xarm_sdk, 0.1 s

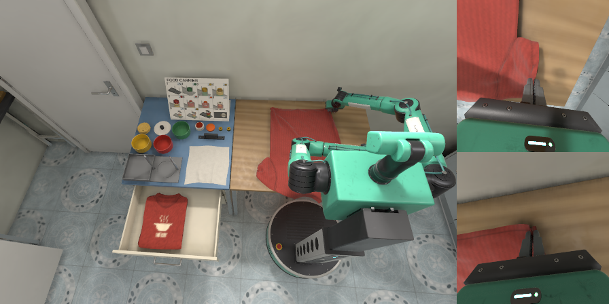R 763 -92 215, 30 -1 -95, 0 -100 1, 4. L 293 -195 255, 0 -6 -100, 0 -100 6, 3. Base. Camera -300 485 1625, 45 7 -89, 6 -100 -5
right.set_servo_cartesian([762.7, -92.3, 214.8, 179.1, -17.7, 0.2])
right.set_gripper_position(31)
left.set_servo_cartesian([293.3, -194.6, 255.5, 176.5, 0.1, 0.0])
left.set_gripper_position(21)
base.move(0.0, 0.0, 0.0)

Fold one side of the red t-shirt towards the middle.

right.set_servo_cartesian([763.3, -85.3, 222.7, 178.8, -17.7, 0.3])
right.set_gripper_position(40)
left.set_servo_cartesian([293.5, -174.0, 278.8, 175.4, 0.1, 0.0])
left.set_gripper_position(6)
